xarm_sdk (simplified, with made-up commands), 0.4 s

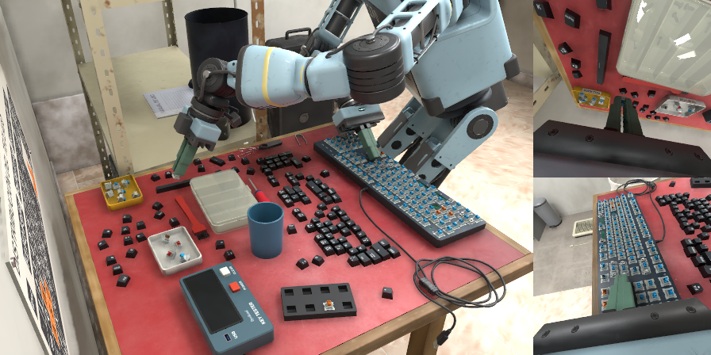R 190 313 784, -25 71 -66, 92 38 6, 0. L 634 392 829, 48 19 -86, -36 93 0, 6. Base. Camera 514 1258 1346, -6 -84 -54, -100 9 -2
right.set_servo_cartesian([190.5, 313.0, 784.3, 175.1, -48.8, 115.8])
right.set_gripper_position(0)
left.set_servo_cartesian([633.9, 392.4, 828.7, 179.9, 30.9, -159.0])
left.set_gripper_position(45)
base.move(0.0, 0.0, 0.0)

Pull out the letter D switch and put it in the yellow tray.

right.set_servo_cartesian([192.2, 309.4, 760.8, 176.5, -45.9, 114.6])
left.set_servo_cartesian([731.3, 371.2, 816.2, 179.9, 36.6, -159.5])
left.set_gripper_position(0)
